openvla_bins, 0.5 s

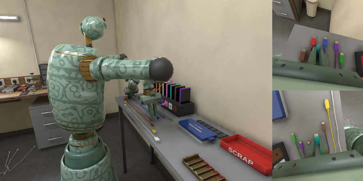R 100 141 864, 17 98 8, -93 19 -32, 15. L -58 52 1297, -20 57 80, 93 -14 33, 11. Base. Camera 406, -4 -96 -26

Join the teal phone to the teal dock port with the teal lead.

126 111 126 128 128 128 0 128 112 121 128 128 128 0 128 128 128
